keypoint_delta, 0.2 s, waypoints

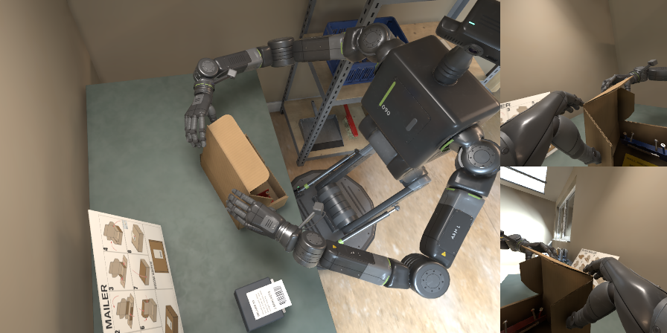R -37 936 580, 30 64 -71, -44 -57 -70, 90, tips 15 -6 125, 21 99 126, 4 99 125, -13 99 122, -27 100 105. L 80 937 378, -38 66 65, 80 59 -13, 92, tips 14 7 124, 21 -99 126, 4 -99 126, -13 -100 121, -28 -99 105. Base. Camera 1960, 8 88 46, 100 -9 0

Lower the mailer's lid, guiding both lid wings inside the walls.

R501500500497498496501503502t500503500r500500500l500500500 L501502512494496502501500497t503498500i500500500m500500500r500500500l500500500 B500500500
